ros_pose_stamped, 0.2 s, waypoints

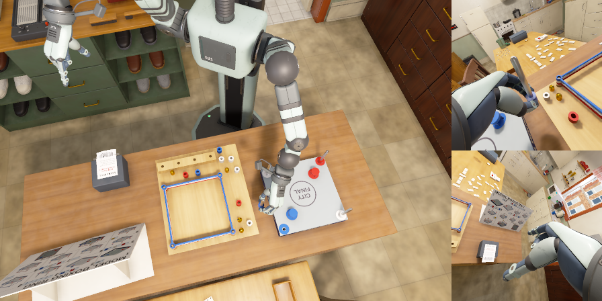R 519 -216 534, 0 0 -100, 100 0 0, 61, tips 13 -11 103, 13 89 104, 5 36 63, -8 34 55. L 563 346 120, 27 -40 -88, -83 -55 -1, 15, tips 13 -27 104, 20 -54 105, 5 -54 105, -9 -35 47. Base. Camera 829 333 1137, -37 -16 -92, -38 92 -1
right_pose: {position: {x: 0.5189, y: -0.2163, z: 0.5344}, orientation: {x: -0.707, y: -0.707, z: 0.001, w: 0.000}}
right_gripper: {position: 0.0606}
right_thumb: {thumb_x: 0.0127, thumb_y: -0.0106, thumb_z: 0.1032}
right_index: {index_x: 0.0131, index_y: 0.0889, index_z: 0.1039}
right_middle: {middle_x: 0.0052, middle_y: 0.0363, middle_z: 0.0626}
right_ring: {ring_x: -0.0084, ring_y: 0.0337, ring_z: 0.0554}
left_pose: {position: {x: 0.5632, y: 0.3463, z: 0.1203}, orientation: {x: 0.853, y: -0.460, z: 0.220, w: 0.115}}
left_gripper: {position: 0.0146}
left_thumb: {thumb_x: 0.0129, thumb_y: -0.0266, thumb_z: 0.1038}
left_index: {index_x: 0.0198, index_y: -0.0539, index_z: 0.1053}
left_middle: {middle_x: 0.0048, middle_y: -0.0537, middle_z: 0.1048}
left_ring: {ring_x: -0.0086, ring_y: -0.0355, ring_z: 0.0473}
base: {forward: 0.0000, left: 0.0000, turn_left: 0.000}

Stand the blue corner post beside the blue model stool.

right_pose: {position: {x: 0.5192, y: -0.2168, z: 0.5341}, orientation: {x: -0.707, y: -0.707, z: 0.000, w: 0.000}}
right_gripper: {position: 0.0611}
right_thumb: {thumb_x: 0.0125, thumb_y: -0.0103, thumb_z: 0.1033}
right_index: {index_x: 0.0134, index_y: 0.0890, index_z: 0.1043}
right_middle: {middle_x: 0.0054, middle_y: 0.0369, middle_z: 0.0633}
right_ring: {ring_x: -0.0084, ring_y: 0.0333, ring_z: 0.0559}
left_pose: {position: {x: 0.5892, y: 0.4319, z: 0.1081}, orientation: {x: 0.885, y: -0.396, z: 0.225, w: 0.096}}
left_gripper: {position: 0.0000}
left_thumb: {thumb_x: 0.0138, thumb_y: -0.0376, thumb_z: 0.1006}
left_index: {index_x: 0.0188, index_y: -0.0469, index_z: 0.1033}
left_middle: {middle_x: 0.0047, middle_y: -0.0482, middle_z: 0.1028}
left_ring: {ring_x: -0.0086, ring_y: -0.0365, ring_z: 0.0463}
base: {forward: 0.0008, left: 0.0000, turn_left: -0.001}
